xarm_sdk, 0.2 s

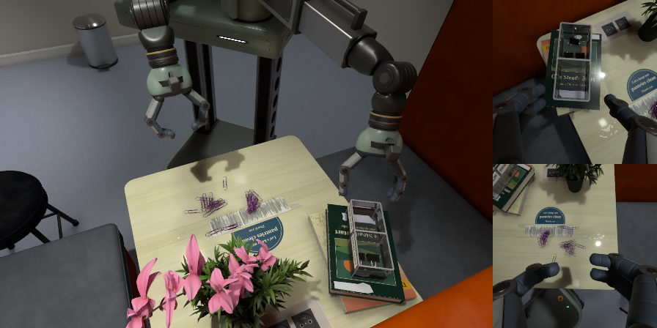R 580 225 964, 28 31 -91, 75 -66 0, 40, tips 0 -29 130, 12 27 131, -12 28 131. L 512 639 883, 43 12 -90, 27 -96 0, 88, tips 0 53 146, 12 -52 147, -12 -52 147. Camera 1005 543 1428, -63 -25 -74, -38 92 1
right.set_servo_cartesian([579.6, 224.7, 964.4, 179.7, -24.8, 48.8])
right.set_gripper_position(268)
right.move_thumb(0.0, -29.3, 130.1)
right.move_index(11.5, 27.2, 130.8)
right.move_middle(-11.5, 28.0, 131.1)
left.set_servo_cartesian([512.0, 638.7, 882.5, 179.8, -26.3, 15.9])
left.set_gripper_position(596)
left.move_thumb(0.0, 53.4, 145.7)
left.move_index(11.5, -52.0, 146.6)
left.move_middle(-11.5, -52.3, 146.5)

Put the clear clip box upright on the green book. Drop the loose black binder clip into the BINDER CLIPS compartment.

right.set_servo_cartesian([579.5, 224.4, 964.6, 179.7, -24.8, 48.8])
right.set_gripper_position(267)
right.move_thumb(0.0, -30.0, 130.1)
right.move_index(11.5, 27.3, 130.7)
right.move_middle(-11.5, 28.1, 131.0)
left.set_servo_cartesian([470.9, 610.8, 919.3, 179.7, -26.2, 15.9])
left.set_gripper_position(598)
left.move_thumb(0.0, 53.3, 145.8)
left.move_index(11.5, -52.4, 146.6)
left.move_middle(-11.5, -53.1, 146.5)
